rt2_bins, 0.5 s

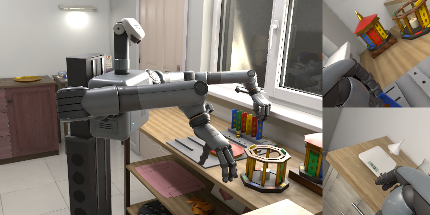R 500 -328 226, 0 0 -100, 85 -53 0, 96, tips 17 -13 122, 29 106 123, 6 107 125, -18 107 121. L 620 521 142, 7 -7 -99, -72 69 -10, 0, tips 17 -39 124, 24 -54 124, 6 -54 125, -13 -40 66. Base. Camera 601 -1248 665, -28 92 -27, 96 29 2

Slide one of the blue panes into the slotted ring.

0 128 128 128 128 128 128 0 128 128 128 128 128 128 128 128 128 128 128 128 126 130 154 128 128 128 255 129 122 124 128 132 126 128 132 126 128 128 125 128 128 128
